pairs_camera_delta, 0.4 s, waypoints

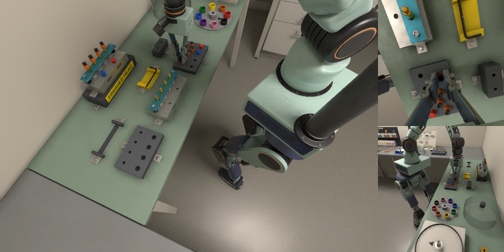R -32 -267 722, 5 44 90, -92 -32 21, 14. Camera 1430, -5 -44 -90

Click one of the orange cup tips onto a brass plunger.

position x=-6 y=-20 z=-65 grip=-13
